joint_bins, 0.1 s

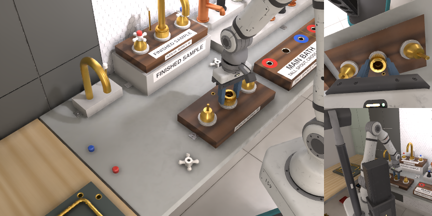R joints 75 14 136 0 30 4, 150 -336 57, 0 1 -100, 98 17 0, 46. Torso joints 433. Base. Camera 620 414 894, -22 -67 -71, -94 34 -3

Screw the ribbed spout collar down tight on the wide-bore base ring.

128 128 128 127 129 170 84 128 128 128 128
